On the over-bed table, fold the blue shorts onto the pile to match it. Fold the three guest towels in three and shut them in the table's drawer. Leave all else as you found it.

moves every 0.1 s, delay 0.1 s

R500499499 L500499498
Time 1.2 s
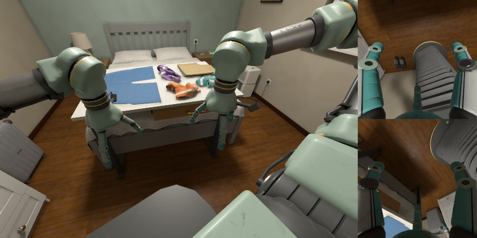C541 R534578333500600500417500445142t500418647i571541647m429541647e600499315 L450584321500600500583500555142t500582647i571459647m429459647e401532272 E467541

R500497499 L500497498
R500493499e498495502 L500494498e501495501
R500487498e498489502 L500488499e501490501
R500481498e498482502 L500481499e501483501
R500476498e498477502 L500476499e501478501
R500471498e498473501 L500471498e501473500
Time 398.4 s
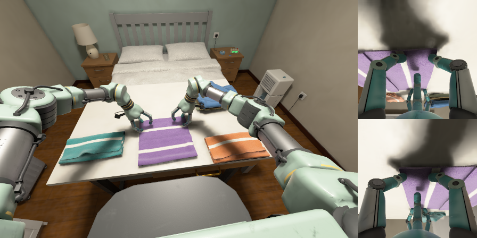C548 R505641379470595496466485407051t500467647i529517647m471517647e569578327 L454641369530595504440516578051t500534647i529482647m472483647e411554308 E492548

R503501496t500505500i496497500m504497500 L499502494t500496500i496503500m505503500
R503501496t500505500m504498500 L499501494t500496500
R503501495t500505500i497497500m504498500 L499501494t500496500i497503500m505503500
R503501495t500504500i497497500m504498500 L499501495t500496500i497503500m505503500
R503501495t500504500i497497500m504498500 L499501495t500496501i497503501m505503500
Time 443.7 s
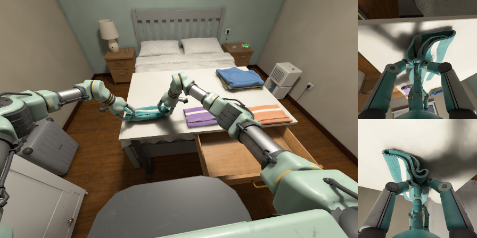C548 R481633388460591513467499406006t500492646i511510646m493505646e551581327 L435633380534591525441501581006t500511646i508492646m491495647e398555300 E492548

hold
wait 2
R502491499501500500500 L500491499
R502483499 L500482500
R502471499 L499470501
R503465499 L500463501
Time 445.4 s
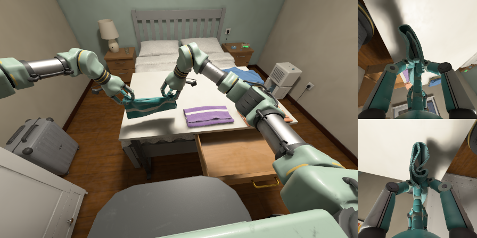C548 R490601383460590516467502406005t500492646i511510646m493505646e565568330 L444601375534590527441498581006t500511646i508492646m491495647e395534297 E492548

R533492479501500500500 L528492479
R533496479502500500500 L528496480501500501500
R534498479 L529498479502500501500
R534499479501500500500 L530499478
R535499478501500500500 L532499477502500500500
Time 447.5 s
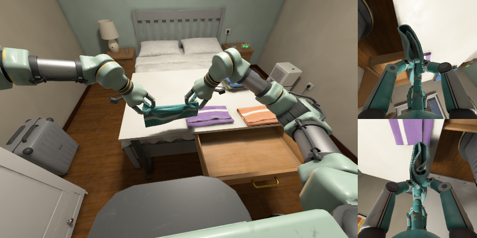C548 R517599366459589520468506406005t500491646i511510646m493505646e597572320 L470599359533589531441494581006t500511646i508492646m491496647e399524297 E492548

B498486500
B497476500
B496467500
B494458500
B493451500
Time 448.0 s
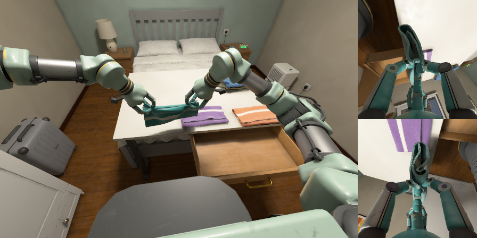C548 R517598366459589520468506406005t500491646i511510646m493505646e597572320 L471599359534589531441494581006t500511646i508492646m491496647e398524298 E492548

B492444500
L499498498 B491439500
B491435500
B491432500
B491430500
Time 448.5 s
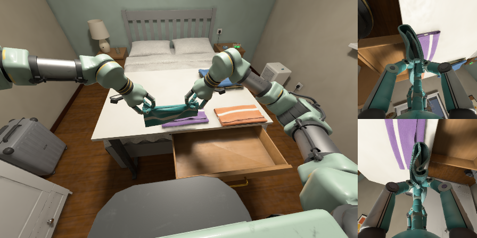C548 R517598366459589520468506406005t500491646i511510646m493505646e594572320 L470598359533589531441494581006t500511646i508492646m491496647e395524297 E492548

B490429501
B490430500
B490433500
B491437500
B492442501
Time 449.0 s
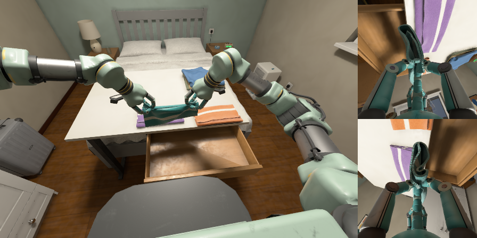C548 R516599366458589520468506406005t500491646i511510646m493505646e593572320 L470598359533589531441494581006t500511646i508492646m491496647e394524297 E492548

B493448500
B494455500
B495462500
B496471500
B497481500
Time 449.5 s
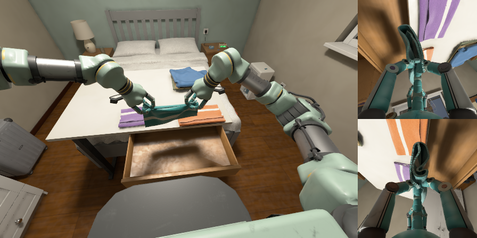C548 R516599366458589520468506406005t500491646i511510646m493505646e594572320 L469598359533589531441494581006t500511646i508492646m491496647e396524297 E492548

B499490500
hold
hold
hold
hold
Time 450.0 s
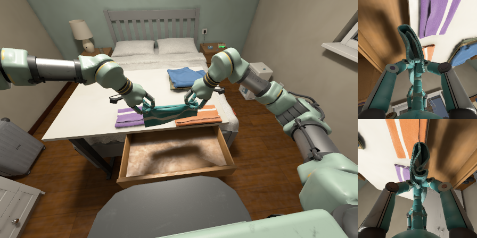C548 R516599366459589520468506406005t500491646i511510646m493505646e597572320 L469599359534589531441494581006t500511646i508492646m491496647e398524297 E492548

hold
R501498498 L501498498500500500500
R500499499500500500500
hold
L498499499
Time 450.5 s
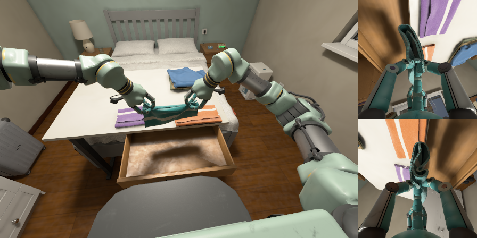C548 R516599366459589520468506406005t500491646i511510646m493505646e597572320 L470598359534589531441494581006t500511646i508492646m491496647e398524297 E492548

hold
hold
R501498498
hold
R502502496 L500503496
R503507494 L501507493
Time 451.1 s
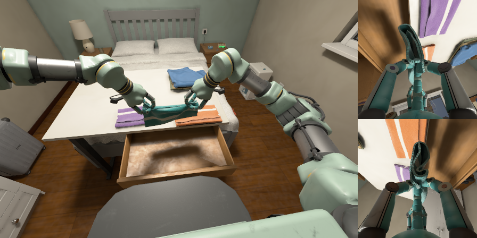C548 R516599365459589520468506405005t500491646i511510646m493505646e597572320 L470599359534589531441494581006t500511646i508492646m491496647e398524297 E492548

R505515490499500500500 L502515488499500500500
R506521487 L503521486
R507525486498500500500 L504526485498500500500
R506527487 L504528486
R505528490498501499500 L503528489498499500500
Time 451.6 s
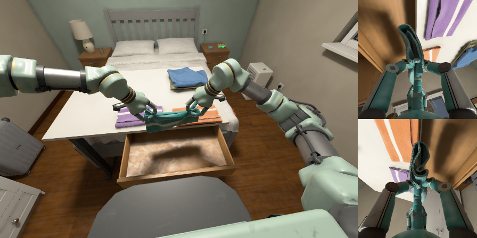C548 R518607361458589518468504405005t500491646i511510646m493505646e600577317 L471607354534589529442496581006t500511646i508492646m491496647e398527298 E492548

R504529493 L501529491
R503529496499501499500 L500529494
R502529498 L499530496e505520507
R502530499 L499531498e506519507
R502530500 L499531500
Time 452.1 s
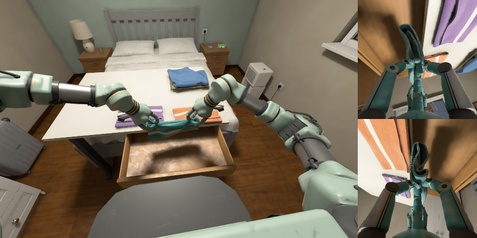C548 R519620359459590517467503406005t500491646i511510646m493505646e601584314 L472620352534590528441497581006t500511646i508492646m491496647e399535300 E492548

R502530503 L499530503
R501529507 L498529506
R500528511 L497528510
R499528513 L496528512
R499527510 L496528510
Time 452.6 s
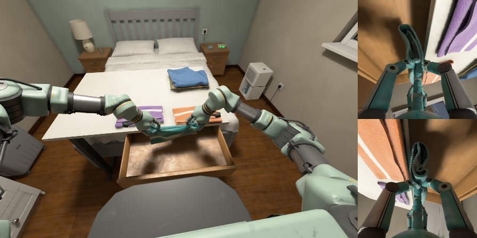C548 R519633362459590517467503405005t500491646i511510646m493505646e600590311 L472632355534590528441497581006t500511646i508492646m491495647e401544303 E492548

R500527505 L498528504
R501527497 L499528496
R503527491 L500527489e505519502
R503526485 L500526484
R504524482 L501524481
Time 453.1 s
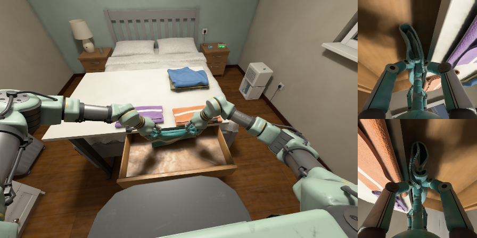C548 R519645362459590517467503405005t500492646i511510646m493505646e597596308 L472645355534590528441497581006t500511646i508492646m491495647e403553304 E492548

R504522480 L501523479
R505522478 L502522477
R505521476 L502521475
R505520475 L502520474
R505519475500500500500 L501519474499500500500e497517495
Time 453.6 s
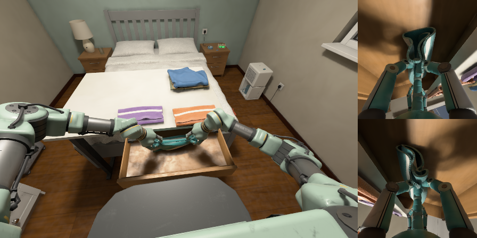C548 R520656354459590517467503406005t500492646i511510646m493505646e600602302 L473655347534590528441497581006t500511646i508492646m491495647e402562303 E492548

R505518475499500500500 L502519474
R505518475 L502519474498500500500
R505518475498500499500 L502519474
R505518475498500499500 L501519474498499500500
R505518475 L501518474498499500500
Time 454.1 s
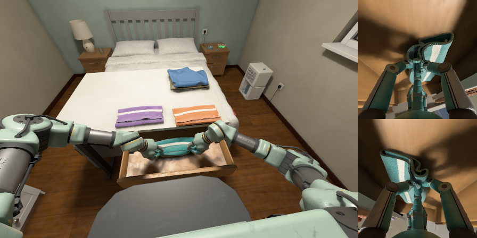C548 R522664343459590515468501405005t500492646i511510646m493505646e603607295 L475664336534590527441498581006t500511646i508492646m491495647e401569300 E492548

R505516478 L500515477e500514495
R504512482499500499500 L500512481e501510497
R503506489 L499507487499500501500e502506499
R503504493 L499505492
hold
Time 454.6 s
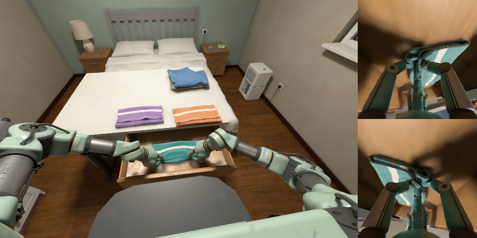C548 R523669336459590514468500405005t500492646i511510646m493505646e605609290 L476669329534590525441500581005t500511646i508492646m491495647e400576298 E492548

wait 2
R502502497t500525483i471479475m529482474 L498501497t500477484i471520473m532518471
R502502496498500499500t500510492i484487487m515490487 L498501496498499500500t500490492i484512486m518510485
R502502495497501499500t500489499i504499498m493503498 L498500495497499500500t500509500i506500498m495497497
R503501495t500479501i515505501m482510501 L498500495t500518502i517493501m484490500
R502500496498501499500t500479502i516506501m481512502 L498500495498500500500t500519502i519492501m482489500
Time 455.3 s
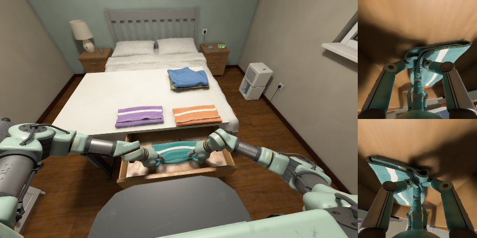C548 R523669335460591513467499406012t500486645i513510645m489505644e606609290 L476669328535591524441501581012t500515644i511491645m488494645e400576298 E492548

R501499496498500499500t500481501i516505501m482512502 L499499496498500500500t500517502i518492501m484490501
Rt500486501i508503501 L499499496498500500500t500512501i507497500m494496500
R500500497497500499500i506502501m498502500 L499499497498500500500t500509501i505498501
R501500496t500497500i501500500m504498499 L500500496498500500500m502501500
R501500496497500499500t500513496i485492494m518490493 L500499496498500500500t500503501
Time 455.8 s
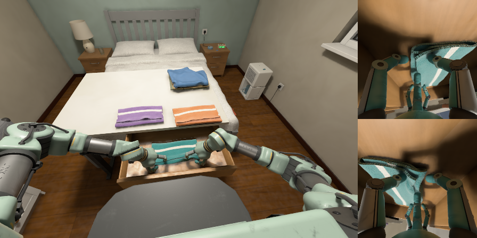C548 R523669334461591510467496406049t500465646i526514646m471517646e606609290 L476669327535591521441503581048t500534646i526485646m473484646e400575298 E492548

R501500495t500525491i472485485m529483485 L500499496498500500500
R500499496498500500500t500528488i468483480m531482481 L500499495497499500500t500500501i502499501
R499498496498500500500t500518493i481489489m519489489 L500499495t500498500i501500501
R500498497t500508498i491495498m508496498 L500499495t500497500
Rt500502501i498499502m502501502 L500499496499500499500t500496499i499501500
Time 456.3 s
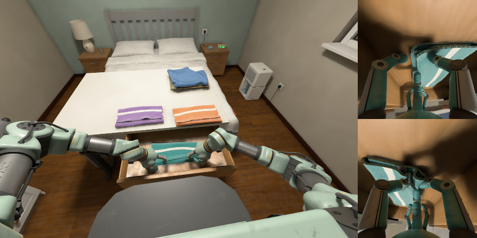C548 R524669333461592507467494406010t500483641i509505638m490504639e606609291 L476669326534592519440506580048t500535647i528484647m474485646e400574298 E492548

R500499498499500500500t500498503i504503505m496504505 Li498501500
Rt500497503i505503505m494505505 Lt500497500
Rt500500501i503501503m496503503 L500500499499500500500t500497500
Rm499501501 Lt500498500i497501499m501501500
Rt500501500 Lt500494498i491505497m508504498
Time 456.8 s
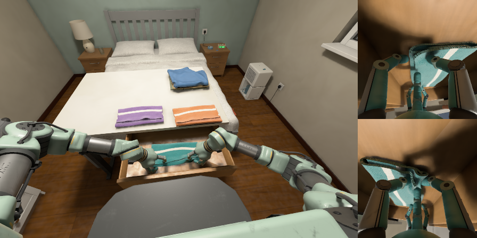C548 R524669332461592506467493406019t500480645i514509645m485509645e606608291 L475669325535592518440507580044t500531647i526485647m474485646e400574298 E492548

Rt500500501i500499501m499500501 Lt500491497i486508495m512507496
Rt500499501i501500501 Lt500494498i491505497m508505497
R499497499i502500501m498501501 L501497499t500498500i498501500m502501500
R499492499t500499501 L501492499i502499502m498499502
R499485500 L501484499t500501501i503498502m497498502e500488504
